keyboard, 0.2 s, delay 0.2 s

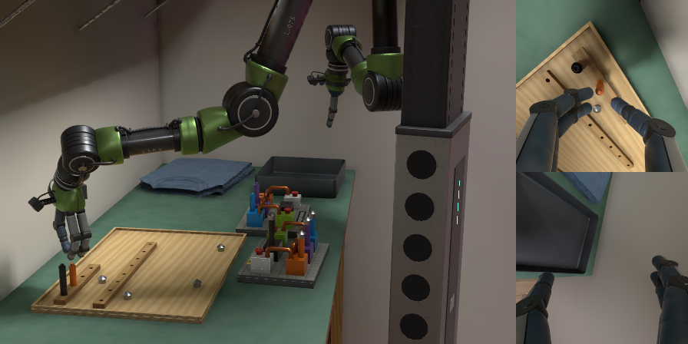R 200 386 2350, -21 67 71, -18 -74 64, 126, tips 0 -75 146, 12 74 147, -12 74 147. L -392 560 1541, 0 100 0, -65 0 76, 24, tips 0 21 146, 12 -20 147, -12 -20 146. Base. Camera 1481, 0 25 97, 100 0 0

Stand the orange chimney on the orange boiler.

L> a1 w1 x1
